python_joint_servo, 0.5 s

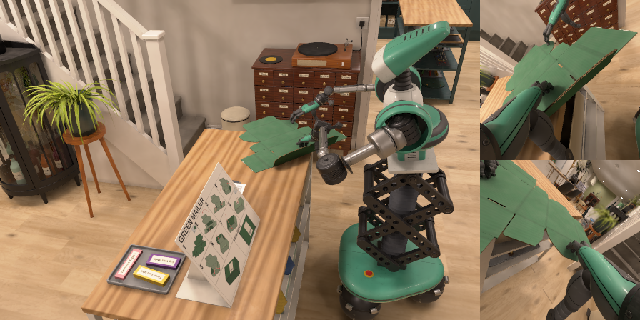R joints -7 64 7 94 91 -43 -37, 483 -436 779, 14 7 -99, 89 42 15, 96, tips 15 -36 106, 21 130 107, 4 131 108, -12 131 104, -30 124 84. L joints 69 26 -84 111 45 -64 34, 402 -82 805, -3 5 -100, -60 80 6, 96, tips 15 36 107, 21 -129 108, 4 -130 109, -13 -130 105, -30 -124 85. Torso joints 221. Base. Camera 248 1603 1884, 25 -80 -55, -96 -26 -6
right.servo_j([-0.129, 1.123, 0.128, 1.649, 1.582, -0.743, -0.651])
right.gripper.move(0.096)
right.move_thumb(0.015, -0.036, 0.106)
right.move_index(0.021, 0.130, 0.107)
right.move_middle(0.004, 0.131, 0.108)
right.move_ring(-0.012, 0.131, 0.104)
right.move_little(-0.030, 0.124, 0.084)
left.servo_j([1.212, 0.453, -1.469, 1.939, 0.785, -1.115, 0.586])
left.gripper.move(0.096)
left.move_thumb(0.015, 0.036, 0.107)
left.move_index(0.021, -0.129, 0.108)
left.move_middle(0.004, -0.130, 0.109)
left.move_ring(-0.013, -0.130, 0.105)
left.move_little(-0.030, -0.124, 0.085)
torso.move(0.221)
base.move(0.000, 0.000, 0.000)

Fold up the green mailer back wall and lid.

right.servo_j([-0.106, 0.890, 0.155, 1.544, 1.709, -0.661, -0.991])
right.move_thumb(0.015, -0.037, 0.107)
right.move_index(0.021, 0.129, 0.108)
right.move_middle(0.004, 0.129, 0.109)
right.move_ring(-0.012, 0.130, 0.104)
right.move_little(-0.030, 0.125, 0.083)
left.servo_j([1.221, 0.423, -1.478, 1.890, 0.833, -1.145, 0.563])
left.move_index(0.021, -0.128, 0.108)
left.move_middle(0.005, -0.128, 0.113)
left.move_little(-0.030, -0.125, 0.084)
